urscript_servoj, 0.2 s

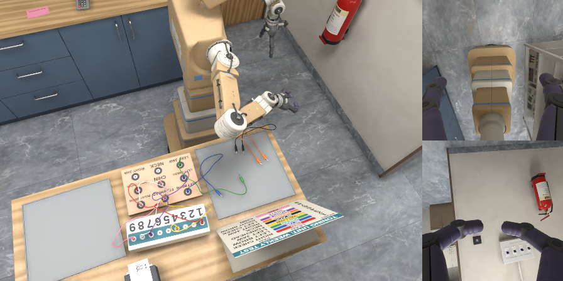R joints 73 109 -100 144 -6 -22 5, 359 -378 176, 82 24 -53, -15 97 20, 22, tips 0 -20 131, 0 19 131. L joints 118 -14 -103 78 -76 29 -87, 346 -18 188, 0 0 -100, 0 -100 0, 126, tips 0 75 146, 0 -74 147. Torso joints 531. Base. Camera -285 -1076 1310, 16 45 -88, 96 -27 3
servoj([1.2767, 1.9012, -1.7502, 2.5201, -0.1130, -0.3894, 0.0887]) # right
rq_move(210) # right
set_thumb([0.000, -0.020, 0.131]) # right
set_index([0.000, 0.019, 0.131]) # right
servoj([2.0538, -0.2507, -1.7930, 1.3612, -1.3274, 0.5125, -1.5173]) # left
rq_move(0) # left
set_thumb([0.000, 0.075, 0.146]) # left
set_index([0.000, -0.074, 0.147]) # left
set_torso([0.531])
set_base([0.000, 0.000, 0.0000])

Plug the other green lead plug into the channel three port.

servoj([1.2694, 1.9399, -1.8655, 2.5198, 0.0367, -0.3527, -0.0136]) # right
set_base([0.000, 0.000, 0.0006])
